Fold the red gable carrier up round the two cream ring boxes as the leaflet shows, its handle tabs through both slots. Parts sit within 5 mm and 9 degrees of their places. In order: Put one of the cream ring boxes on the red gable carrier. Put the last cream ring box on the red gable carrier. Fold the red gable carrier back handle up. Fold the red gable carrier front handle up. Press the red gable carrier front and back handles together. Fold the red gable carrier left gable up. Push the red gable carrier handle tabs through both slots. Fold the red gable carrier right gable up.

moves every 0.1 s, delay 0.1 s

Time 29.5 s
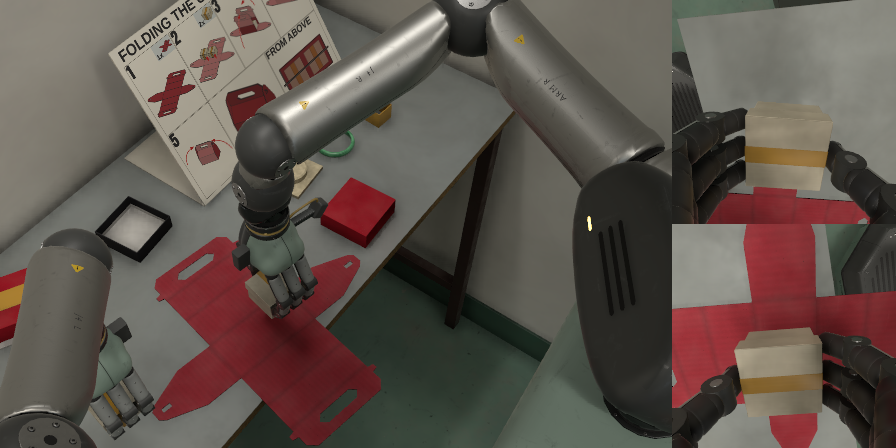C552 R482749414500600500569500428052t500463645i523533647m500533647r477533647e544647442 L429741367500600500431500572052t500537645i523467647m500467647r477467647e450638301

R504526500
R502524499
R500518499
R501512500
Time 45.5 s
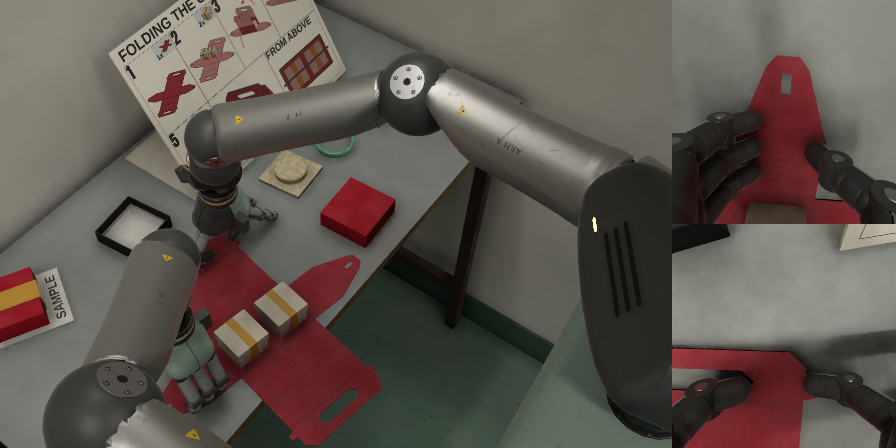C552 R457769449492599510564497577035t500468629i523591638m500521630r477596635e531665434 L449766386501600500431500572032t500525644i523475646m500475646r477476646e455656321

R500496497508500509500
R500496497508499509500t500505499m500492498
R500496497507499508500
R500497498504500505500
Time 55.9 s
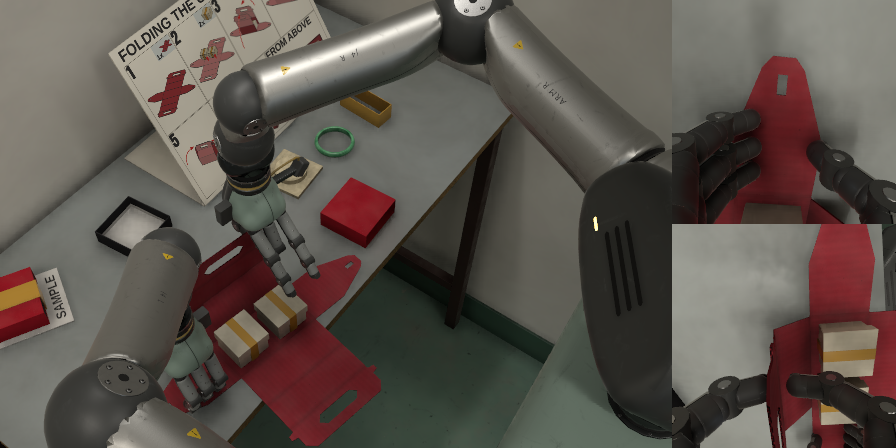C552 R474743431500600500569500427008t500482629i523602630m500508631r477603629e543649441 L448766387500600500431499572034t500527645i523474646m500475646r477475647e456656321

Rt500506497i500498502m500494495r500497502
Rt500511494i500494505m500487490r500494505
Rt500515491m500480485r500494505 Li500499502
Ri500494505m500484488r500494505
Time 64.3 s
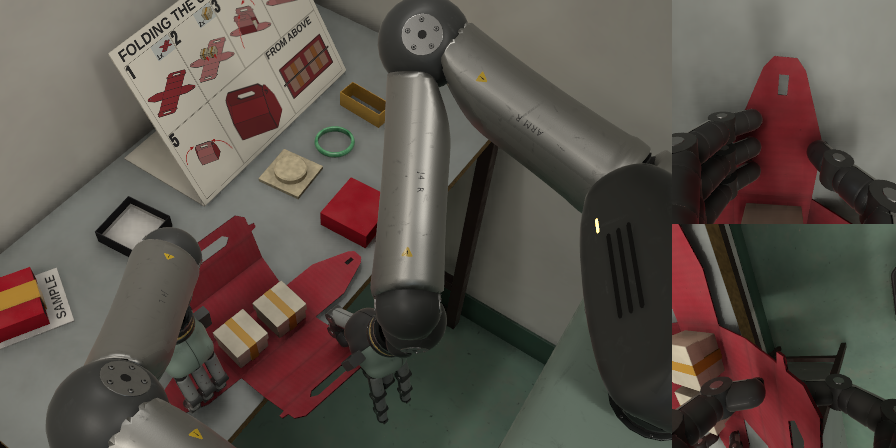C552 R508756393471591531562542434015t500479626i523594637m500512624r477593637e528638423 L448766386499600500430499572034t500527645i523475647m500475646r477475646e456656321

R494486506t500498503m500509507
R493487506t500499502m500505504
R493488507t500502501m500500501
R492489508t500504500m500499500r500502498
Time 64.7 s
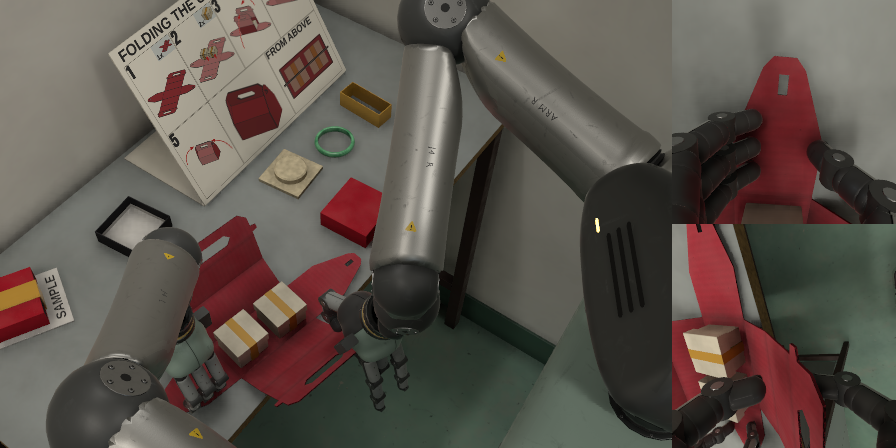C552 R506750395471591531562542434023t500478629i523601630m500519631r477601631e532634425 L448766386499600500430499572034t500527645i523475647m500475646r477475646e456656321

R491489508m500497499r500501500
R492491508t500507497i500497503m500490495r500496503
R495495505t500510495i500495504m500483491r500494505 Lt500496500
R498498502t500512493i500494505m500481488r500492506
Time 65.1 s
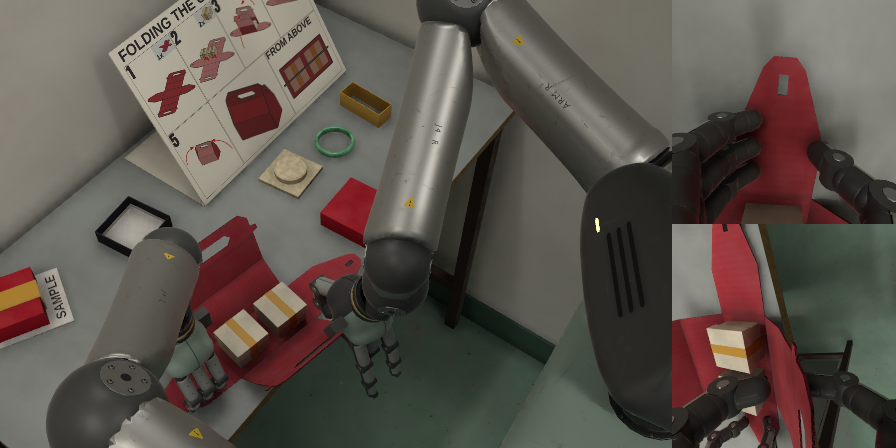C552 R502746399471591531562542434012t500484627i523601630m500514629r477599632e537631429 L448766386499600500430499572034t500527645i523475647m500475646r477475646e456656321

Rt500507496i500494505m500490494r500495504
Rt500494504i500505496m500507507r500509492
Rt500499502i500503497m500498503r500510492
Rt500505498i500498502m500489495r500505496
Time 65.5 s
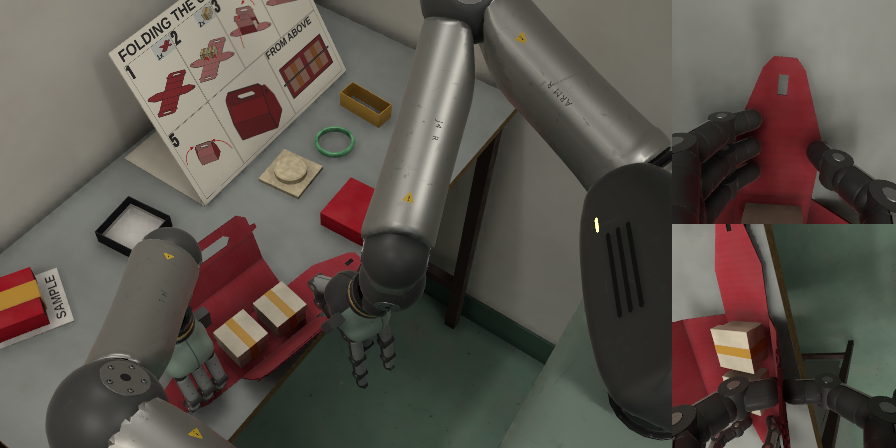C552 R502745399471591531562542434003t500488626i523599632m500508627r477595636e538631429 L448766387499600500430499572034t500527645i523474647m500475646r477475646e456656321

Rt500511493i500494505m500481486r500498501 Li500508499
Ri500494505m500485488r500495504
Rt500513493i500494505m500482488r500495503
Ri500493505r500497502
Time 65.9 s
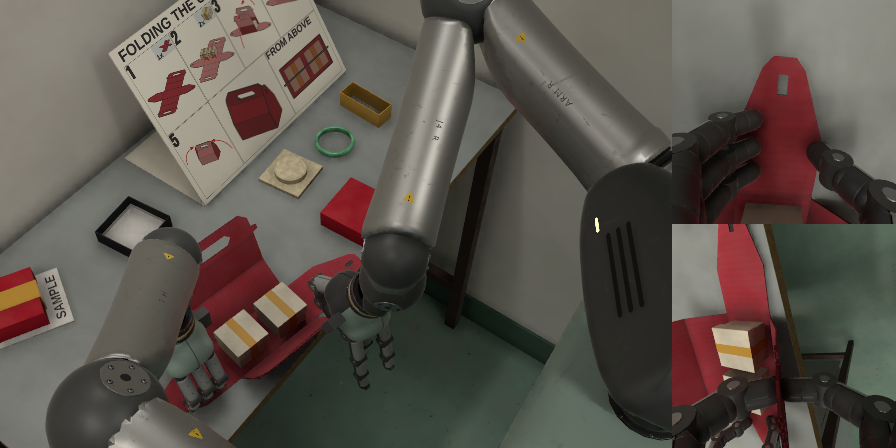C552 R502745399471591531562542434000t500489626i523594636m500504627r477592638e538631429 L448766387499600501430499572034t500526645i523478646m500474646r477475646e456656321

Ri500495503m500481488 Lt500497500i500502500m500501500
R499500499500500501500t500513492m500480486r500495503
Li500499501m500502501
R499500500 Li500497501
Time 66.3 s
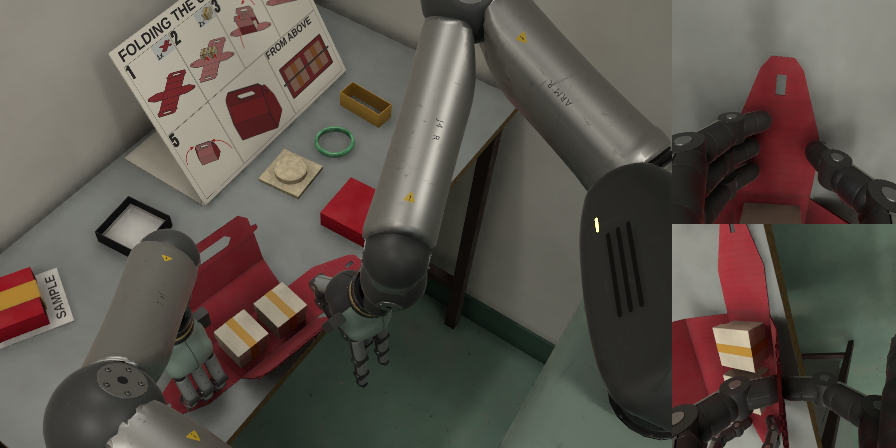C552 R502745399471591531562543434000t500490627i523585643m500505628r477588641e538631429 L448766387499600501430499572034t500526645i523481646m500474646r477474646e455656321

R499501500500500499500r500496502 Lt500498500i500496501r500502501
R500502499496500496500 Li500495501
R500503498492501493500e514502514 Li500494501m500503501
R500504498490501491500t500513491r500497501 Lt500498500i500493501
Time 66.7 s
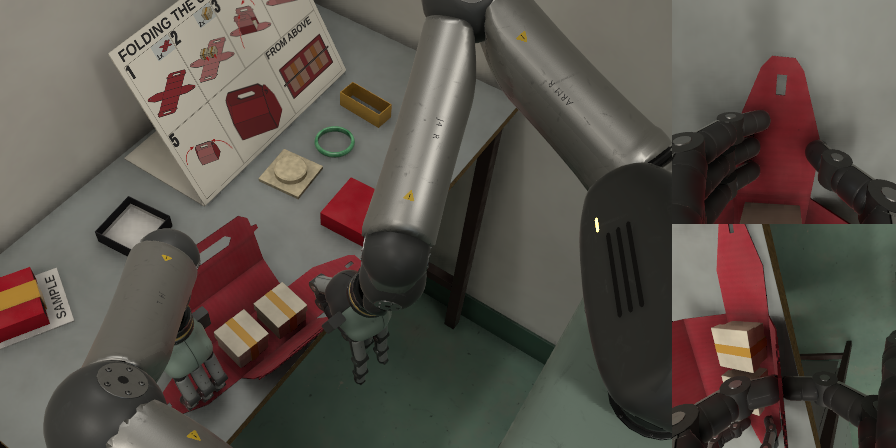C552 R503746399473592529563540433000t500490627i523584643m500505628r477584643e539631431 L448766387500600501430499572034t500526645i523480646m500474646r477475647e455656321

R500504498490500491500 Li500493501r500501500
R499504499490500491500r500497501 Lt500498500i500494501
R498505501490500490500r500497501 Li500494501
R495505504490500490500
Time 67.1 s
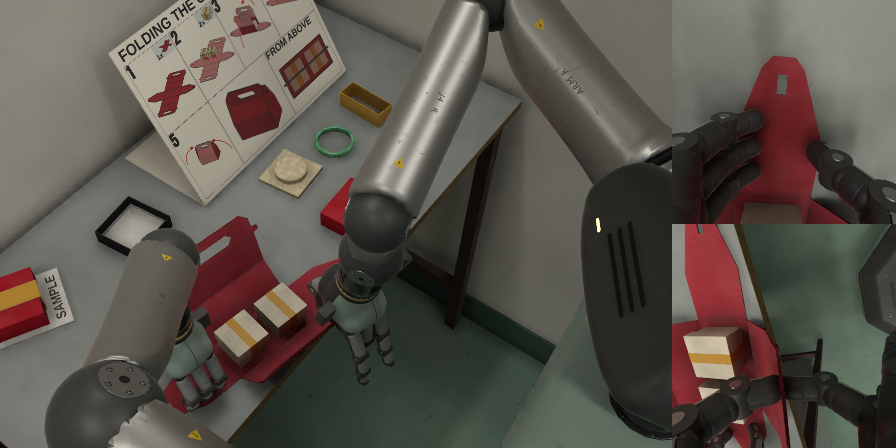C552 R504747398486598515567521429000t500490627i523584643m500505628r477580644e545633437 L448766387500600501430499572034t500526645i523476646m500475647r477475647e455656321

R492504507490500491500
R489505510492500494500 Lt500499500
R487505513496500496500
R486497513498500498500
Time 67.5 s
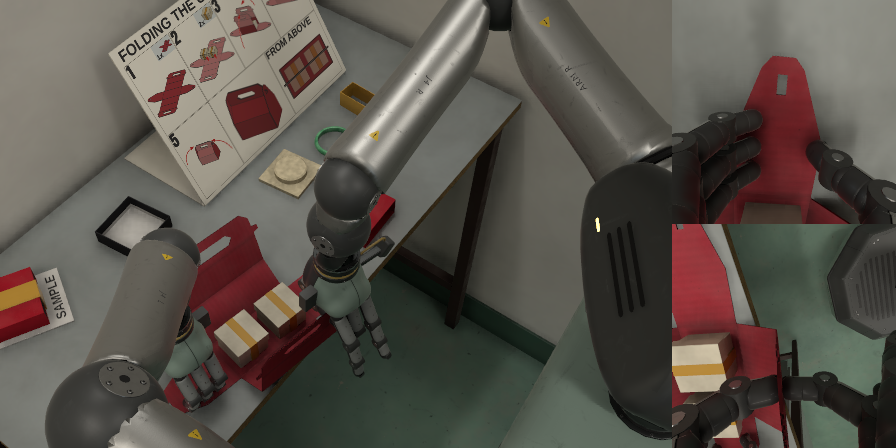C552 R501749401498600501568502427000t500490627i523584643m500505628r477578645e549637441 L448766387500600501430499572034t500526645i523475646m500475647r477475647e456656321

R487488513
R486485514e502491497 Lr500501499
R485488515
R483494517
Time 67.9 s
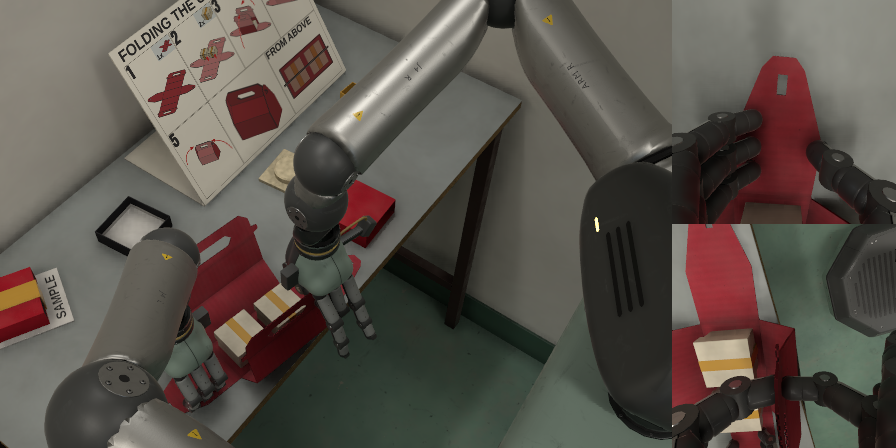C552 R495744407500600500568500427000t500490627i523584643m500505628r477578645e550634441 L448766387500600501430499572034t500526645i523475646m500475647r477476646e456656321

R482499518 Lm500503500r500499500
R482501518 Lt500499500
R485502516501500501500
R498501502505500504500
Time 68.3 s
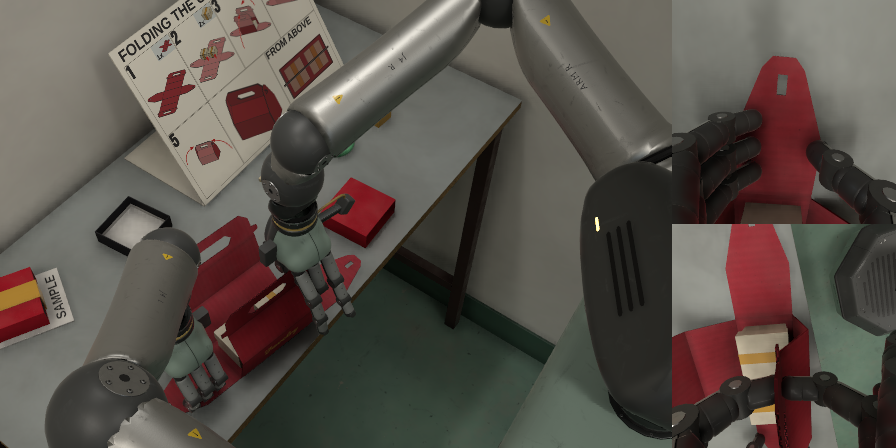C552 R488743415500600500568500427000t500490627i523584643m500505628r477578645e548635440 L448766387500600501430499572034t500526645i523475646m500475646r477476646e456656321

R511500488509500507500
R517498481510501509500e504491498
R518499479509501509500e500491495 Li500496502
R517503480509500509500e493494492 Lt500500501
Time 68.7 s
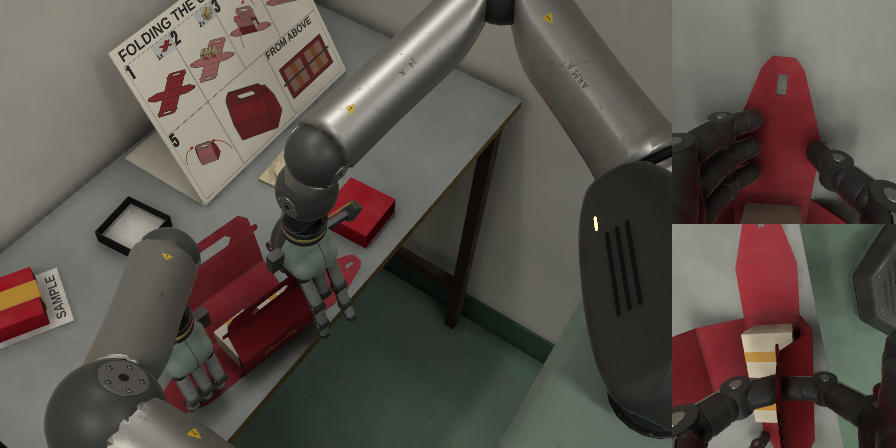C552 R492742411489599512567516428000t500490627i523584643m500505628r477578645e550632439 L448766387500600501430499572034t500526645i523475646m500475646r477476646e456656321

R517507481509500509500 Li500496502
R516508481509500508500
R515508482509500507500
R509506488505500505500
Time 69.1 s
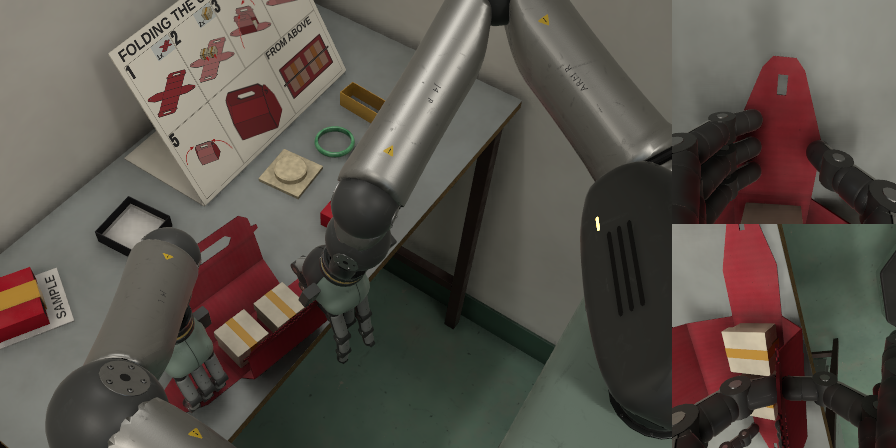C552 R499745403477594525564534431000t500490627i523584643m500505628r477578645e542631433 L448766387500600501430499572034t500527645i523475646m500475647r477476646e456656321

hold
hold
hold
Rt500508496i500506496m500487492r500501500
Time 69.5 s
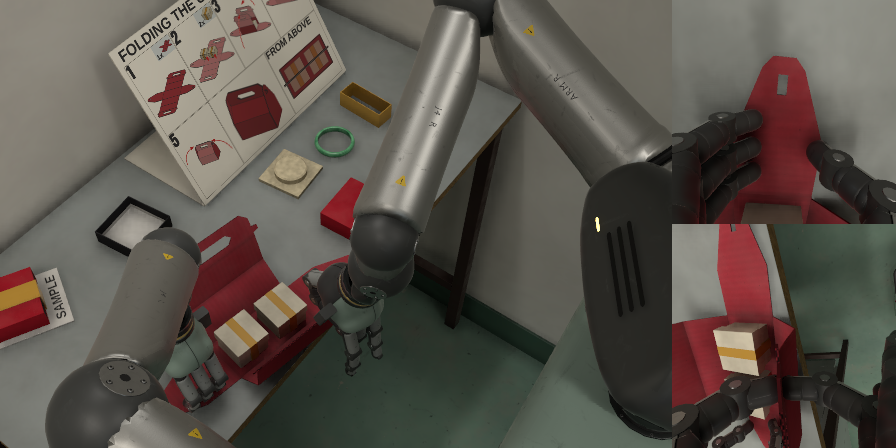C552 R501746401474593527563538432000t500490627i523584643m500505628r477578645e541631432 L448766387500600501430499572034t500527645i523475646m500475647r477476646e456656321

Rt500497510i500507495m500497507r500507497
Rt500471521i500514491m500531522r500516491
Rt500442517m500555520r500517490
R500500500t500444508i500516487m500563508r500515490
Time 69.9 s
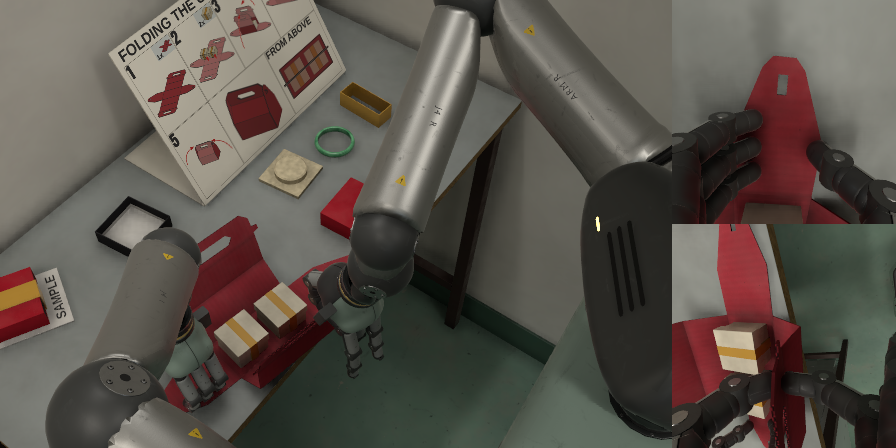C552 R500746401474593527563538432009t500484638i523587641m500510639r477585641e541631432 L448766387500600501430499572034t500527645i523475646m500475647r477476646e456656321

Rt500459498i500510492m500542497r500510492
Ri500507494m500521495r500506495
Rt500491497
hold
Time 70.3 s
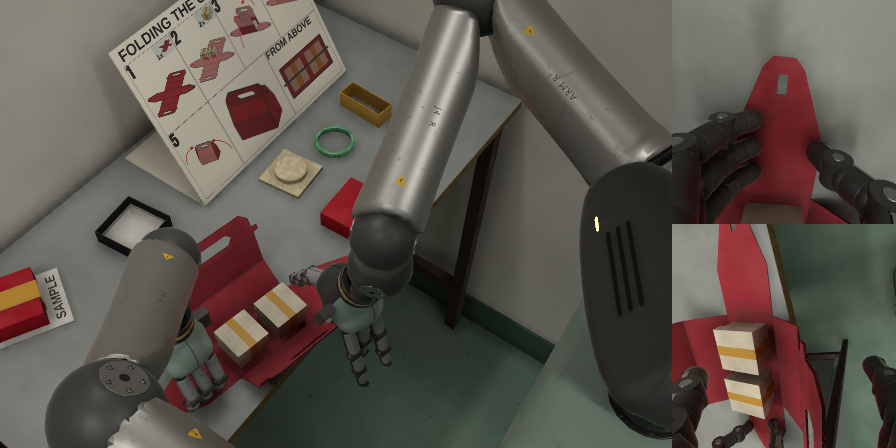C552 R500746401474593527563538432125t500428646i523600631m500571648r477600631e541631432 L448766387500600501430499572034t500526645i523475646m500475647r477476646e456656321

R497493500
R492481501499500499500
R488473504498500498500
R486473509 Li500495502
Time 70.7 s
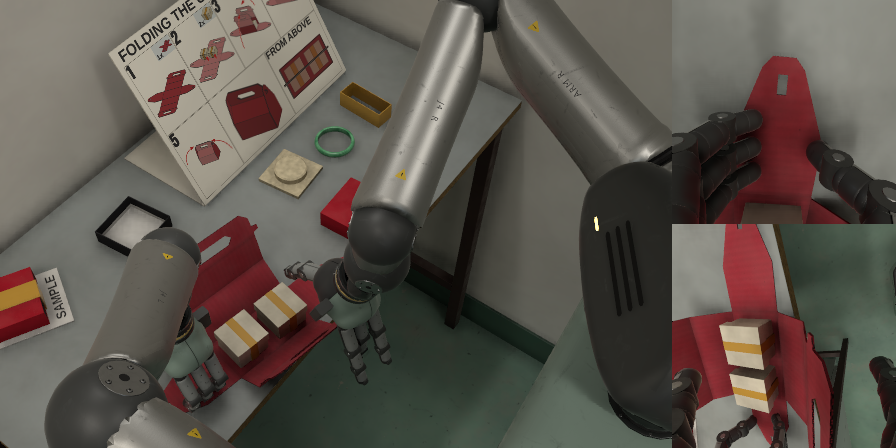C552 R498740402475593526564536432126t500425645i523602629m500574647r477603629e545627433 L448766387500600501430499572034t500526645i523475646m500475647r477476646e456656321

R483478514499500499500e514489503
R480483519e511493503
R477488523e508498504 Lt500501500
R476493525
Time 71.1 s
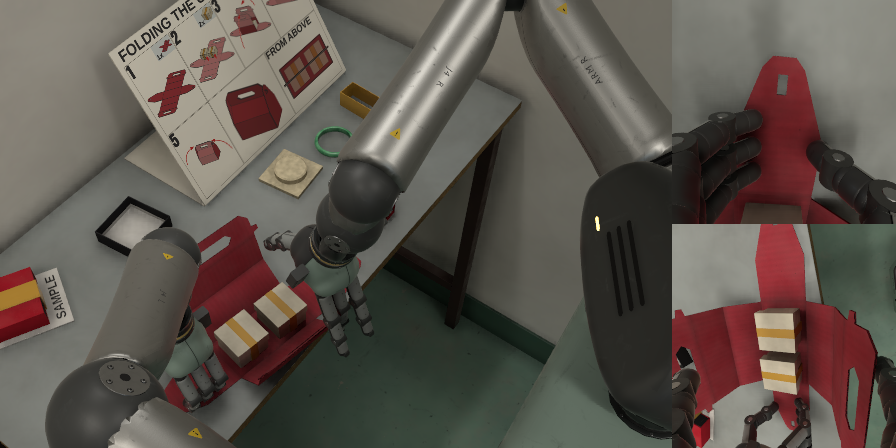C552 R490731409476594525564534431126t500424645i523602629m500574647r477603629e550624435 L448766387500600501430499572034t500526645i523475646m500475647r477476646e456656321

R476497525
R476499525 Lt500500501
R478501524499500499500
R481503520497500497500m500499500
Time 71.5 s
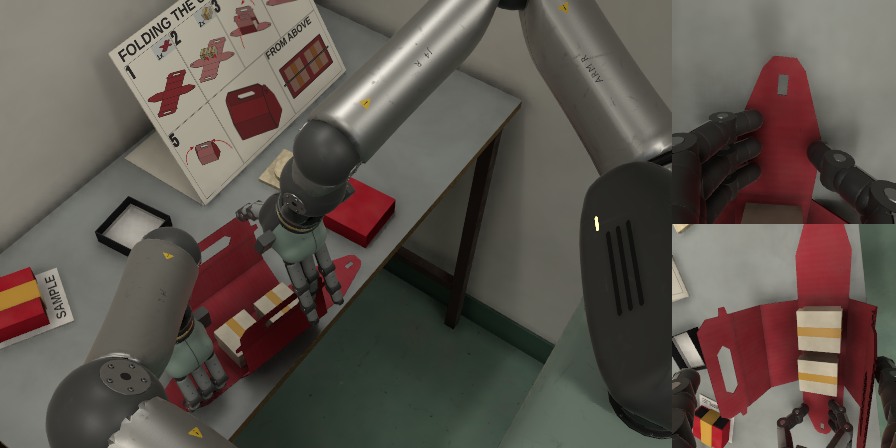C552 R480730420477594524564534431126t500424645i523602629m500575646r477603629e550627437 L448766387500600500430500572034t500527645i523475646m500475647r477476646e456656321

R485506516494500493500
R488509513490500490500
R490510509488500489500
R493510506488500489500m500498501
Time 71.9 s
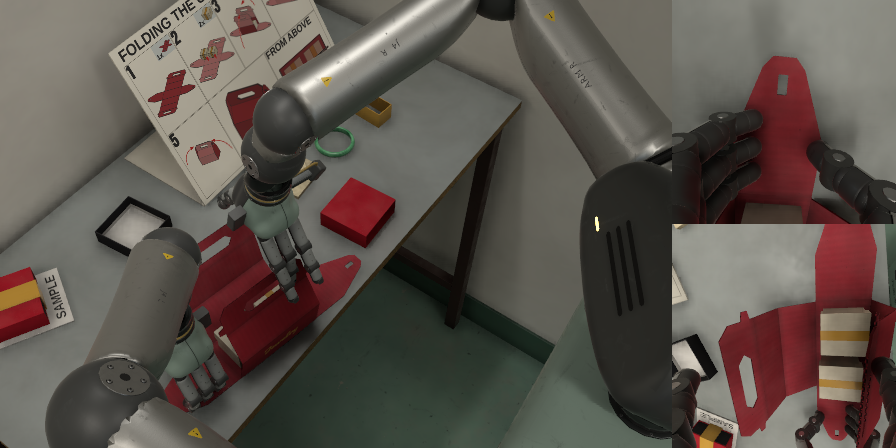C552 R474734426488599513567517428126t500424645i523603629m500575646r477603629e546632437 L448766387500600500430499572034t500527645i523475646m500475647r477476646e456656321

R495510505489500489500
R497510503489500490500
R500507500491500492500t500502501m500498501e486517496
R503503496t500507503i500499501m500489504r500499501
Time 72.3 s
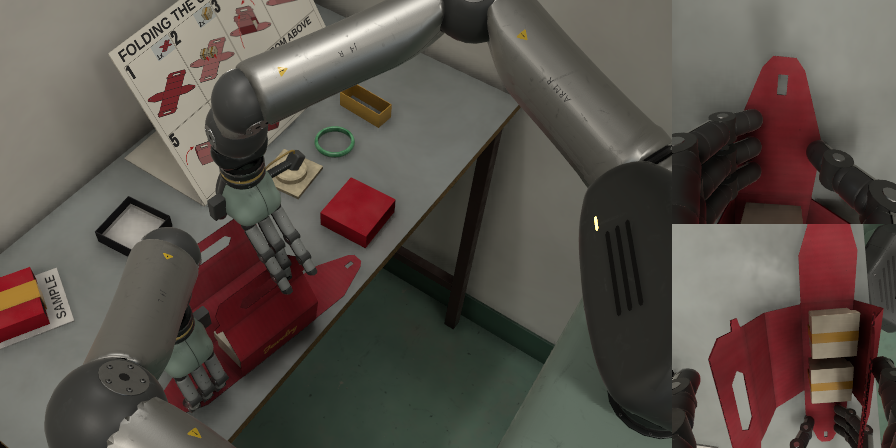C552 R473738427504600495568494427126t500424645i523603629m500574647r477603629e539638435 L448766387500600500430499572034t500527645i523475646m500475647r477476646e456656321

R507499492501500500500t500515505i500496503m500477506r500496503
R511496488504500503500t500524506i500494505m500461505r500494505
R513496486505500505500t500523505i500494505m500464503r500494505 Lt500501501
R513497485504500504500t500524503i500494505m500467499r500494505 Li500494502
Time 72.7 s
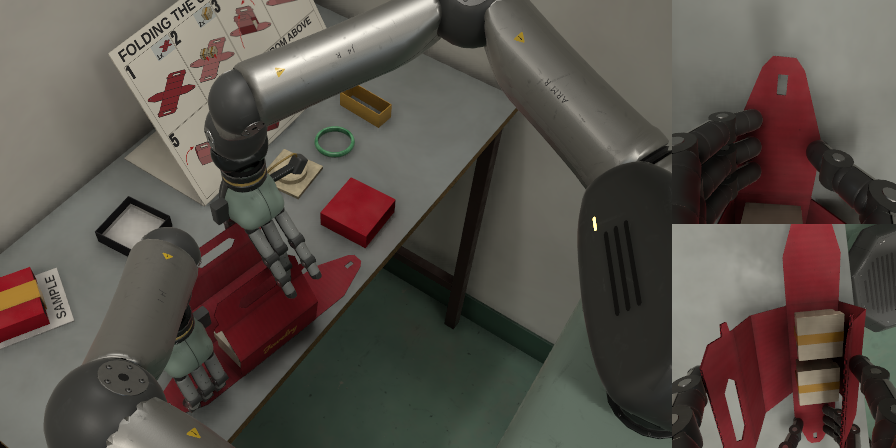C552 R476737424503600497568496427087t500441650i523598633m500546653r477598633e544637437 L448766387500600500430499572034t500527645i523475647m500475647r477476646e456656321

R512498486502500503500t500516501i500494505m500478498r500494505
R512500486t500523495i500493505m500466480r500493505
R510501488t500515495i500497502m500477484r500497502
R508501492t500497496i500504497m500508497r500504497
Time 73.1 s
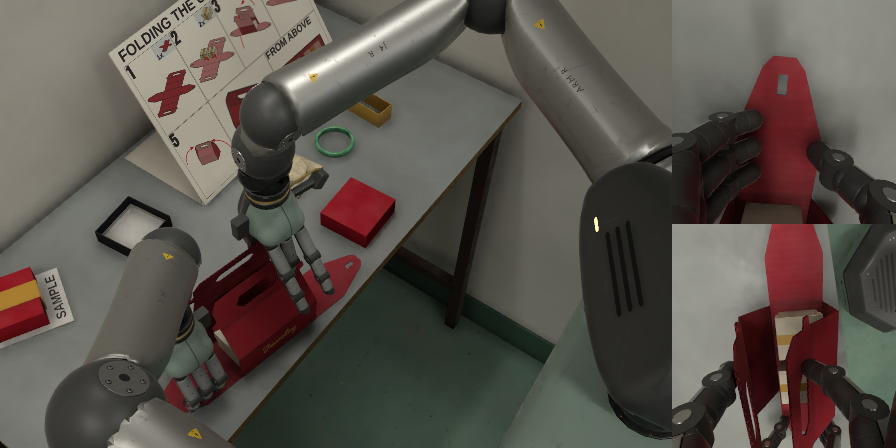C552 R482737418499600500569501427026t500464651i523591639m500508643r477590639e547636440 L448766387500600500430499572034t500527645i523475647m500475647r477476646e456656321

R504501495t500477496i500511491m500544508r500512490
Rt500473497i500511491m500550508r500511492 Lm500502500
Rt500476496m500546500
Rt500497498m500510499
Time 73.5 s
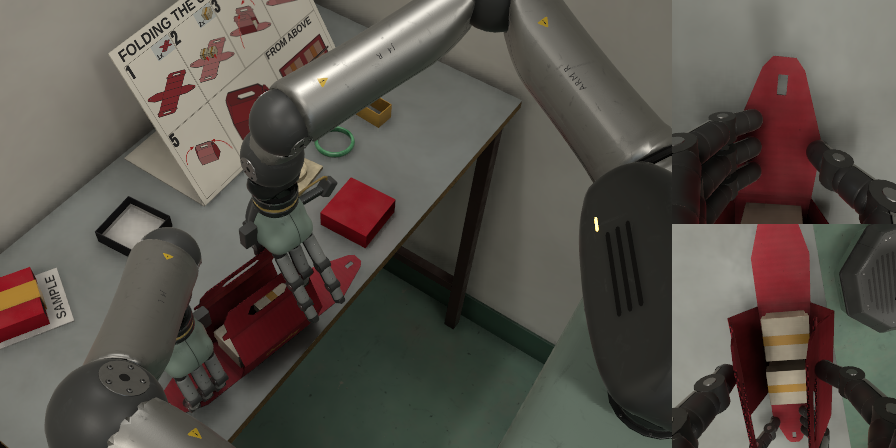C552 R483737416499600500568500427083t500446647i523600631m500547648r477597634e548636440 L448766387500600500430499572034t500527645i523475647m500475647r477476646e456656321

R500501500t500508499m500494499r500504496
Rt500510500m500496501
R500501499t500514500i500496503m500489501r500498502
R500501499t500513500i500494505m500486501r500494505
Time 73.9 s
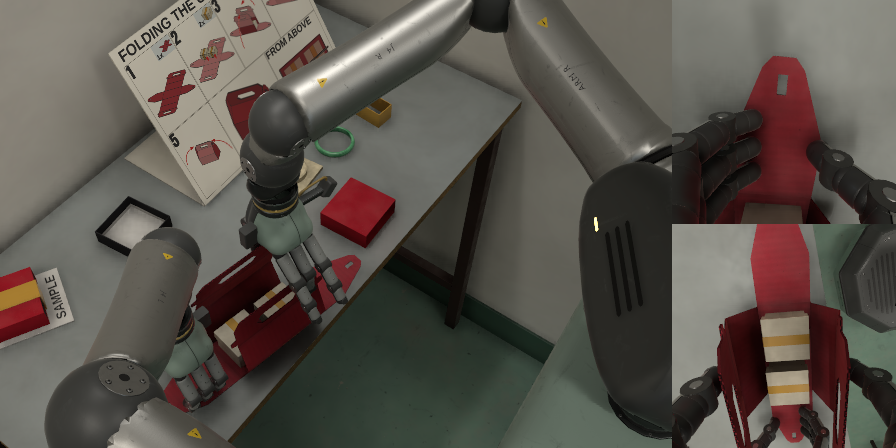C552 R483737416500600500568500427086t500449645i523602630m500553647r477601630e548636440 L448766387500600500430499572034t500526645i523475647m500475647r477476646e456656321

Ri500494505m500485501
Rt500504500i500494505m500497501r500494505
Rt500507499i500494505m500498499r500493505
Ri500493505
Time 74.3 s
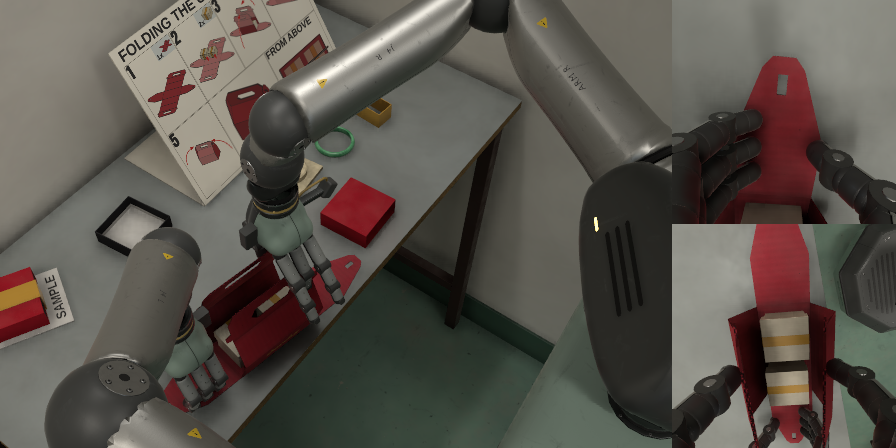C552 R483737416500600500568500427065t500459645i523595636m500541648r477595636e548636440 L448766387500600500430499572034t500526645i523475647m500475647r477476646e456656321

Rt500506499m500497498
Rt500501500i500499500m500500499r500502499 Lt500502501
R500501500t500492501i500508494m500506500r500508494
Rt500486500i500511492m500510500r500509493
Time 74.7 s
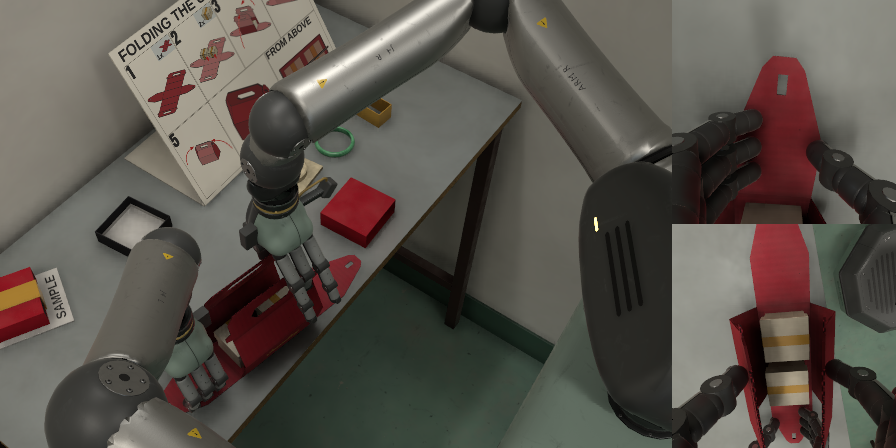C552 R483737416500600500568500427060t500463645i523590639m500540647r477592638e548636440 L448766387500600500430499572034t500526645i523475647m500475647r477476646e456656321

Rt500486500i500511491m500509500
Rt500488499m500507499r500505495
Rt500492500i500503497m500504500
Rt500495499i500502498m500501500
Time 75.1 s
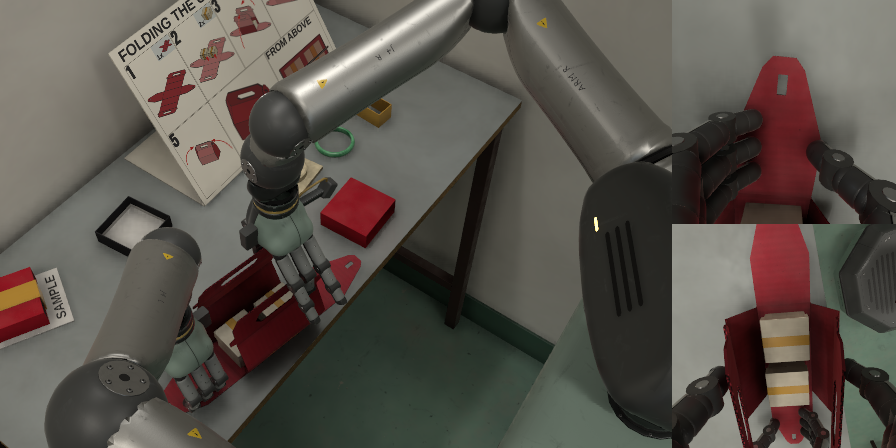C552 R483738416500600500568500427086t500448645i523599633m500551646r477596635e548636440 L448766387500600500430499572034t500526645i523475647m500475647r477476646e456656321

Rt500502500i500504496m500498500r500506494
Rt500506500m500495500
Rt500518500i500502498m500479499r500504496
R500501499t500527498i500499501m500464495r500501500
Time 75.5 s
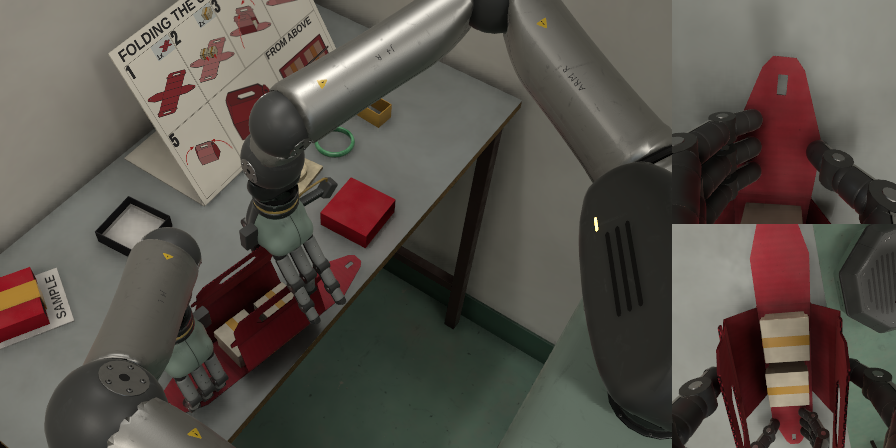C552 R483738416500600500568500427083t500449645i523598633m500549646r477597634e548636440 L448766387500600500430499572034t500526645i523475647m500475647r477476646e456656321

Rt500530496i500496503m500459491r500497502
Rt500519497i500495504m500477495r500495504
R499500500t500517496m500487496
R499501500t500499501i500501500m500505502r500501500
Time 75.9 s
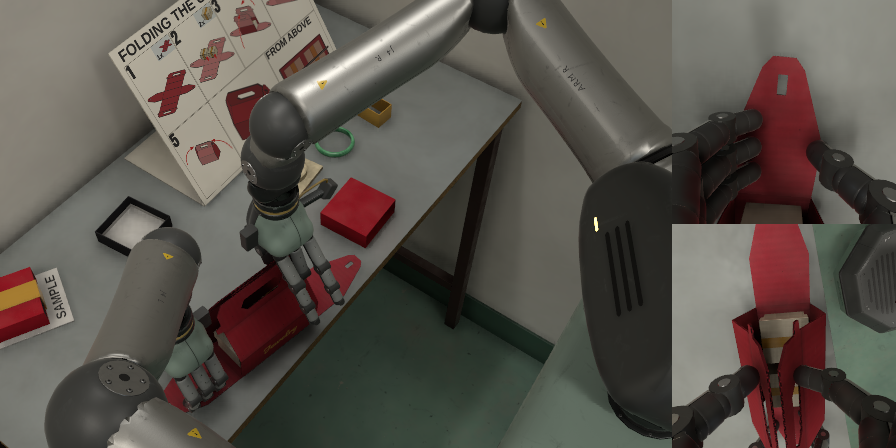C552 R483738416500600500568500427018t500476642i523594637m500511640r477594636e547637440 L448766387500600500430499572034t500526645i523475647m500475647r477476646e456656321

Rt500489502i500503498m500512503r500503498
Rt500487502m500512503
Rt500490501m500509502
Rt500494501m500505501
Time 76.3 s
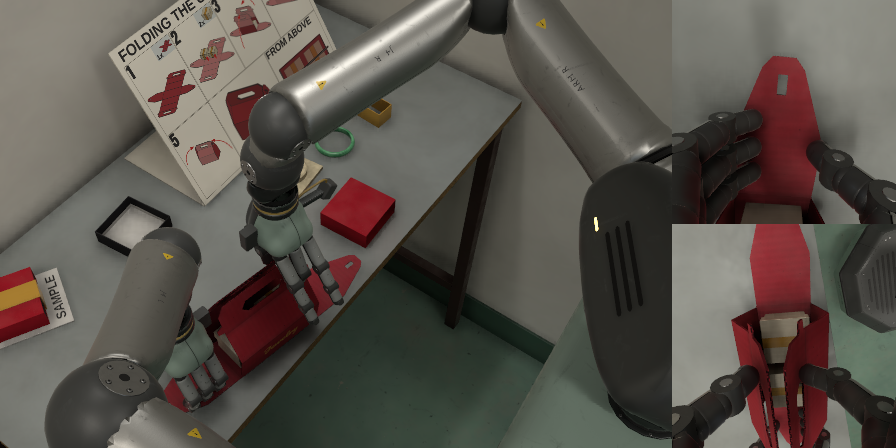C552 R483738416500600500568500427033t500470644i523595636m500521643r477595636e547637440 L448766387500600500430499572034t500526645i523475647m500475647r477476646e456656321

Rt500494500m500505500
Rt500490500i500502498m500511501r500502498
Rt500488500i500504496m500517502r500504496
Rt500488500i500505495m500518502r500505496
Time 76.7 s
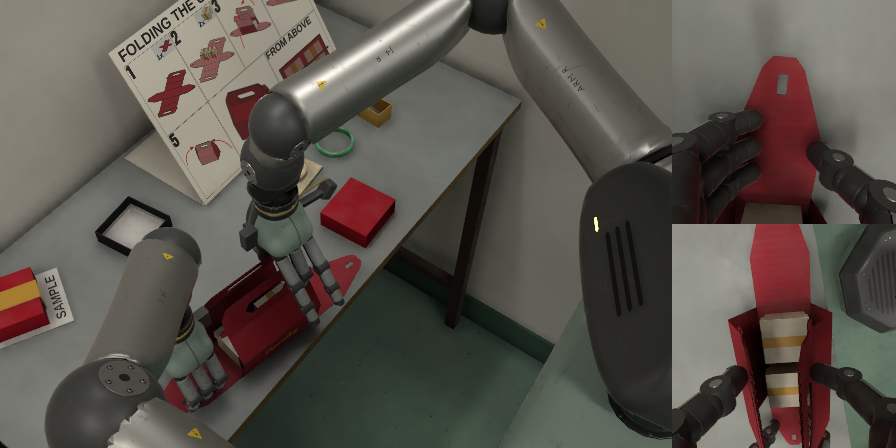C552 R483738416500600500568500427054t500460644i523596634m500532645r477597634e547637440 L448766387500600500430499572034t500526645i523475647m500475647r477476646e456656321

Rt500491500i500505496m500514501r500505496 Li500493503
Rt500494500m500509500 Lt500503501
Rt500503501i500502499m500499501r500501499
Rt500510500i500499501m500486500
